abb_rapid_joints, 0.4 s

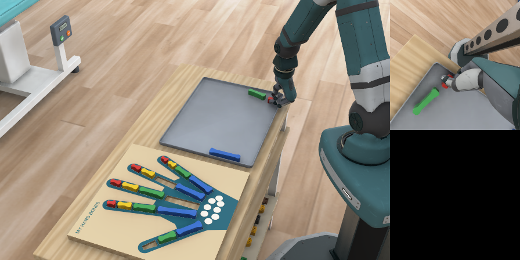R joints 80 25 126 29 143, 143 -411 18, 44 -41 -80, -58 54 -60, 0, tips 45 47 118, 20 45 120, 5 41 64. Torso joints 530. Base. Camera 727 819 1001, -19 -75 -64, -97 25 0
MoveAbsJ [79.6,25.2,125.9,28.8,143.5], vmax, fine, tool0;
g_MoveTo 0.0;
Set_thumb [45.2,47.4,118.5];
Set_index [20.4,45.3,120.0];
Set_middle [5.4,40.6,64.3];
Set_torso [530.2];
Set_base [0.0,0.0,0.0];

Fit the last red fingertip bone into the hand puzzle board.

MoveAbsJ [79.6,22.0,125.8,32.1,143.5], vmax, fine, tool0;
Set_thumb [43.9,49.5,118.6];
Set_index [20.5,45.6,120.3];
Set_middle [5.4,39.9,64.6];
Set_base [0.1,0.0,0.0];
